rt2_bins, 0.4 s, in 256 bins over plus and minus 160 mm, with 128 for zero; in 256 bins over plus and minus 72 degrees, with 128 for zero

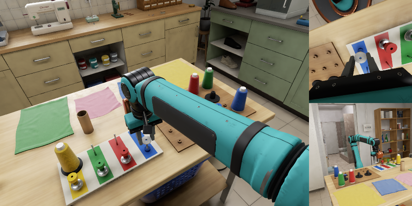R 411 -51 76, 0 0 -100, 34 94 0, 35. Camera 68 211 579, 58 -53 -63, -71 -71 -6

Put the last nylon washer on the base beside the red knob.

0 128 128 121 128 128 128 194
